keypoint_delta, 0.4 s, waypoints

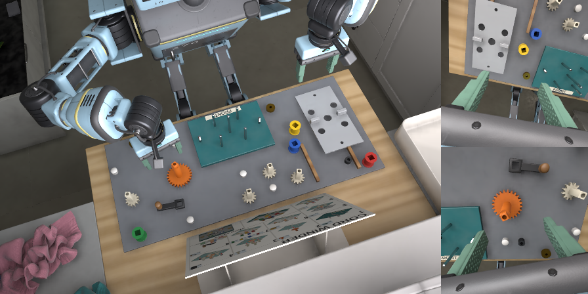R -226 904 440, 0 100 0, -87 0 -49, 82. L 179 778 604, 0 100 0, -95 0 -30, 72. Base. Camera 1062, -7 89 46, 100 8 0

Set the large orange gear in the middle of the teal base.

R519538507461500492543500506 L505581451536501512465501489
